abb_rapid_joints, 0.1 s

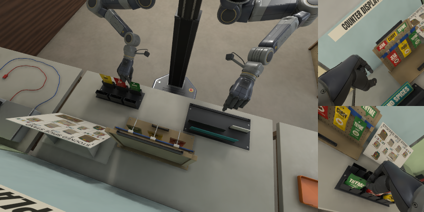R joints 78 72 -121 127 11 -63 82, 409 -232 126, 14 1 -99, 98 -13 14, 0, tips 15 37 125, 17 50 125, 6 44 73, -10 40 66, -22 39 59. L joints 86 98 -98 114 61 -21 37, 515 292 296, 41 -10 -91, -88 23 -42, 9, tips 15 -30 124, 15 -64 126, 6 -44 74, -10 -40 66, -22 -39 60. Torso joints 595. Base. Camera 870 99 874, -42 -13 -90, -29 96 0
T_ROB_R: MoveAbsJ [78.1,71.6,-121.3,127.4,10.7,-63.4,81.9], vmax, fine, tool0;
T_ROB_R: g_MoveTo 0.0;
T_ROB_R: Set_thumb [15.1,36.6,124.7];
T_ROB_R: Set_index [17.0,50.3,125.2];
T_ROB_R: Set_middle [6.2,43.6,73.5];
T_ROB_R: Set_ring [-10.2,40.4,65.7];
T_ROB_R: Set_little [-21.5,38.8,59.4];
T_ROB_L: MoveAbsJ [86.0,98.1,-98.1,114.4,61.1,-21.4,37.2], vmax, fine, tool0;
T_ROB_L: g_MoveTo 8.8;
T_ROB_L: Set_thumb [15.2,-30.0,124.2];
T_ROB_L: Set_index [15.1,-63.7,125.6];
T_ROB_L: Set_middle [6.2,-43.8,74.4];
T_ROB_L: Set_ring [-10.2,-40.4,65.9];
T_ROB_L: Set_little [-21.7,-38.8,59.5];
Set_torso [594.9];
Set_base [0.0,0.0,0.0];

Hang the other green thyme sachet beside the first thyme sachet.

T_ROB_R: MoveAbsJ [77.8,72.2,-120.3,127.9,12.0,-63.8,81.6], vmax, fine, tool0;
T_ROB_R: g_MoveTo 0.4;
T_ROB_R: Set_thumb [16.0,48.9,120.8];
T_ROB_R: Set_index [18.1,42.9,122.7];
T_ROB_R: Set_middle [6.1,43.5,71.1];
T_ROB_R: Set_ring [-10.2,40.4,63.2];
T_ROB_R: Set_little [-20.6,39.7,57.5];
T_ROB_L: Set_thumb [15.6,-30.6,124.3];
T_ROB_L: Set_index [15.0,-63.5,125.6];
T_ROB_L: Set_middle [6.1,-43.9,74.6];
T_ROB_L: Set_ring [-10.3,-40.7,65.5];
T_ROB_L: Set_little [-21.5,-38.9,59.6];
Set_base [-0.1,-0.1,0.0];
